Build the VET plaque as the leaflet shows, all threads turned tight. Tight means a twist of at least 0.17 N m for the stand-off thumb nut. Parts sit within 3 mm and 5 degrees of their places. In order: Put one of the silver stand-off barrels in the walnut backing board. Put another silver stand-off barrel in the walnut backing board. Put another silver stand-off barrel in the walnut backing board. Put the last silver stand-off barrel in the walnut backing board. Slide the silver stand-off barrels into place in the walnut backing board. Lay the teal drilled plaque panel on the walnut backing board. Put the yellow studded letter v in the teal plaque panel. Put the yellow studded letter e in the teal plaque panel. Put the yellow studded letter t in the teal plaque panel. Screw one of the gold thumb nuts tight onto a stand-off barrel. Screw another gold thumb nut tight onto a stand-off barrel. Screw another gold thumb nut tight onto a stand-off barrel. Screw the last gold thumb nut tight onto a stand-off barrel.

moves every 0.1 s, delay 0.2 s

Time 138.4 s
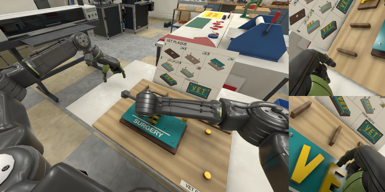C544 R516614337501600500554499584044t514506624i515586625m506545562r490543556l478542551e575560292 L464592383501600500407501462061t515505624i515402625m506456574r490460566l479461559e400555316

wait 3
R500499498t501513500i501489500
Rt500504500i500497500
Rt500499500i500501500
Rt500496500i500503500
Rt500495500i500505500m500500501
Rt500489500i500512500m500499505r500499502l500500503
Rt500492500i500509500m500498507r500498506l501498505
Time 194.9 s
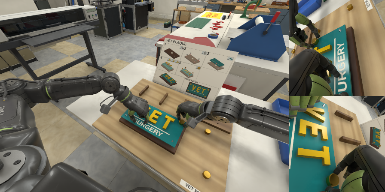C544 R546614329500600500455500589017t517525625i515568626m507545575r490541567l478540561e619558263 L498613330502600501402502522019t516477624i515430626m506457574r490460566l479461559e402563318

Rt492508500i507492500 Lt496504500
Rt501510500i500491499
Rt507511499i494489498 Li501495500
Rt508510498i494490497
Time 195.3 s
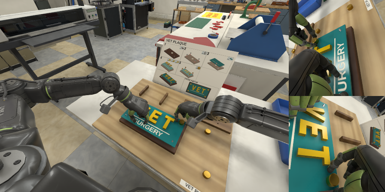C544 R546614329500600500455500589008t500530625i531562626m507545575r490541567l478540561e619558263 L498613330502600501402501521019t516477625i515429626m506457574r490460566l479461559e402563318

Rt508505499i495493498 Lt495504500
Rt508505499i495494497 Lt496504501i500496501
Rt509505499i494494497
Rt510505498i494494497
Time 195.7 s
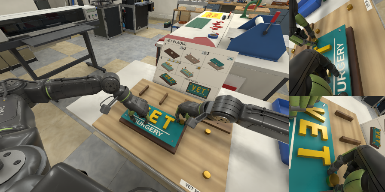C544 R546614329500600500455500589001t503535624i528558626m507545575r490541567l478540561e619558263 L498613330501600501402501521020t515477624i515428625m506457574r490460566l479461559e402563319

Rt511506498i494493497 Lt497503501i500498501
Rt511507498i493492497
Rt511508497
Rt510509497i496491497 Li500499500
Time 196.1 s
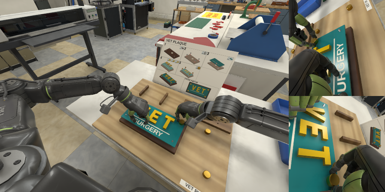C544 R546614329500600500454500589007t507531624i523562626m507545575r490541567l478540561e619558263 L498613330501600501402501522020t515477624i515427626m506457574r490460566l479461559e402563319

Lt497503500
Rt503498500i498502500
Rt502495500i499505500
Rt499495500i500504500 Li500500501
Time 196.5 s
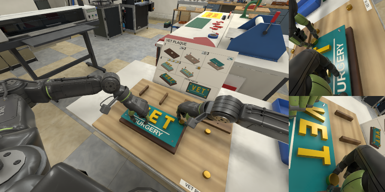C544 R546614329500600500455500589010t516529624i516564626m507545575r490541567l478540561e619558263 L498613330501600501402501522020t515477624i515428625m506457574r490460566l479461559e402563319

Rt493498500i506502500
Rt486503500i512498500
Rt485507500i515494500 Lt498501500
Rt489508500i510492500
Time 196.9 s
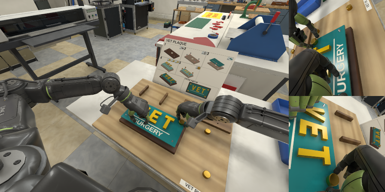C544 R546614329500600500455500589017t515525624i517568626m507545575r490541567l478540561e619558263 L498613330501600501402501522021t514478624i515428625m506457574r490460566l479461559e402563319

Rt498509500i503492499 Li500501500
Rt505510499i496490498
Rt509510499i494489498 Lt499500501
Rt509505499i495492498
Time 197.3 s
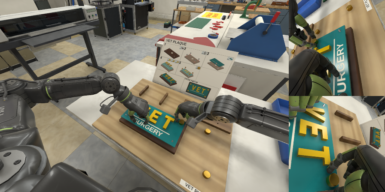C544 R546614329500600500455500589005t500532625i531560626m507545575r490541567l478540561e619558263 L498613330502600501402502522021t514478624i515428626m506457574r490460566l479461559e402563319

Ri495493498
Rt509505499i494494497 Lt499500501
Rt509505499i493494497 Li500502500
Rt510506498i493493496
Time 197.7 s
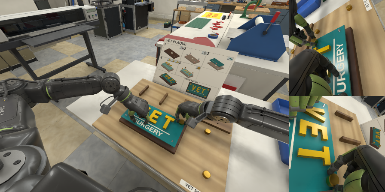C544 R546614329500600500454500589003t504534624i528559626m507545575r490541567l478540561e619558263 L498613330501600501402501522020t514478624i515428625m506457574r490460566l479461559e402563319

Rt511507498i494492497
Rt510508497i495491497 Li501503500
Rt509509497i496490497 Lt499500500
Ri497490497 Lt500499500
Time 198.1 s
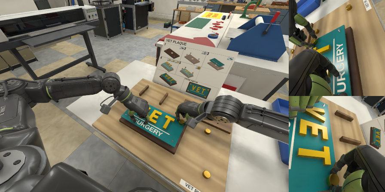C544 R546614329500600500454500589008t510531625i521563626m507545575r490541567l478540561e619558263 L498613330501600501402501522020t514477625i515428625m506457574r490460566l479461559e403563319

Rt503499500i497501500 Li500504500
Rt502496500i499504500 Lt500499500
Rt500495500i499505500
Rt496497500i504503500
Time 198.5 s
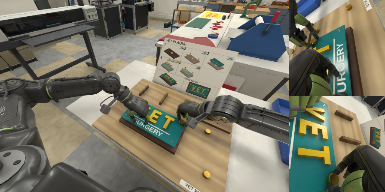C544 R546614329500600500455500589011t516529625i515564626m507545575r490541567l478540561e619558263 L498613330501600501402501522020t515478625i515428625m506457574r490460566l479461559e402563319

Rt489500500i510500500
Rt484505500i514495500 Li501504500
Rt486507500i513493500
Rt494509499i506492499
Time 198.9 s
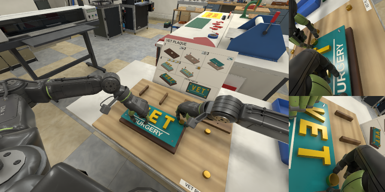C544 R546614329500600500455500589017t512525625i519568626m507545575r490541567l478540561e619558263 L498613330501600501403501522021t514478624i515428626m506457574r490460566l479461559e402563319

Rt503510499i499491498 Lt501498500
Rt508511499i494489498
Rt509506500i494492498 Li501505500
hold
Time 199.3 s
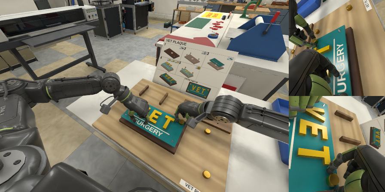C544 R546614329500600500455500589003t501534624i531559625m507545575r490541567l478540561e619558263 L498613330501600501402501522021t515478624i515429626m506457574r490460566l479461559e402563319

Rt508505499i495493497 Li500505499
Rt509505498i495494497
Rt510505498i493494497 Lt500497500
Rt511506498i493493497 Lt501497500
